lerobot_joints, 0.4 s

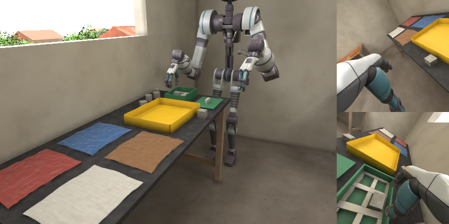R joints 9 12 1 123 8 -89 10, 554 -259 119, -1 0 -100, 100 -8 -1, 70, tips 21 13 153, 30 103 155, 6 103 154. L joints 33 25 -3 101 24 -88 8, 722 350 214, 0 0 -100, -100 0 0, 119, tips 21 13 152, 30 -130 154, 6 -130 154. Torso joints 569. Base. Camera 2142 700 565, -79 -50 -35, -53 85 -3
{"right_j1.pos": 9.4, "right_j2.pos": 12.3, "right_j3.pos": 0.5, "right_j4.pos": 123.4, "right_j5.pos": 7.8, "right_j6.pos": -89.4, "right_j7.pos": 9.9, "right_grip.pos": 59, "right_thumb_x.pos": 21.2, "right_thumb_y.pos": 12.8, "right_thumb_z.pos": 153.4, "right_index_x.pos": 29.8, "right_index_y.pos": 102.7, "right_index_z.pos": 154.6, "right_middle_x.pos": 5.8, "right_middle_y.pos": 103.3, "right_middle_z.pos": 154.4, "left_j1.pos": 33.4, "left_j2.pos": 25.3, "left_j3.pos": -3.2, "left_j4.pos": 101.0, "left_j5.pos": 24.2, "left_j6.pos": -88.4, "left_j7.pos": 7.5, "left_grip.pos": 100, "left_thumb_x.pos": 21.4, "left_thumb_y.pos": 13.5, "left_thumb_z.pos": 152.0, "left_index_x.pos": 30.0, "left_index_y.pos": -129.6, "left_index_z.pos": 153.6, "left_middle_x.pos": 5.8, "left_middle_y.pos": -130.1, "left_middle_z.pos": 154.5, "t1.pos": 568.6, "forward.pos": 0.0, "left.pos": 0.0, "turn_left.pos": 0.0}

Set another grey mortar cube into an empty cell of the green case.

{"right_j1.pos": 11.1, "right_j2.pos": 14.1, "right_j3.pos": 2.4, "right_j4.pos": 120.0, "right_j5.pos": 2.4, "right_j6.pos": -90.1, "right_j7.pos": 20.3, "right_grip.pos": 59, "right_thumb_x.pos": 21.4, "right_thumb_y.pos": 12.3, "right_thumb_z.pos": 153.4, "right_index_x.pos": 29.8, "right_index_y.pos": 103.0, "right_index_z.pos": 154.7, "right_middle_x.pos": 5.8, "right_middle_y.pos": 103.7, "right_middle_z.pos": 154.4, "left_j1.pos": 33.2, "left_j2.pos": 25.3, "left_j3.pos": -3.1, "left_j4.pos": 100.8, "left_j5.pos": 24.3, "left_j6.pos": -88.3, "left_j7.pos": 7.4, "left_grip.pos": 100, "left_thumb_x.pos": 21.3, "left_thumb_y.pos": 13.5, "left_thumb_z.pos": 151.9, "left_index_x.pos": 30.0, "left_index_y.pos": -129.6, "left_index_z.pos": 153.6, "left_middle_x.pos": 5.8, "left_middle_y.pos": -130.1, "left_middle_z.pos": 154.5, "t1.pos": 569.2, "forward.pos": -0.1, "left.pos": -0.1, "turn_left.pos": 0.0}
